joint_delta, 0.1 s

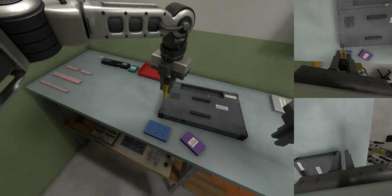R joints 78 102 -83 130 -92 84 -44, 270 -400 962, 0 0 -100, -95 31 0, 13. L joints 101 -3 -98 72 -77 86 36, 443 -81 1018, 1 0 -100, -61 -80 -1, 21. Torso joints 434. Base. Camera 120 -2 1307, 69 -2 -72, -3 -100 0

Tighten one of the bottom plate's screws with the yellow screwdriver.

R500500500499500500500500 L485506517505482503224479 B500500500
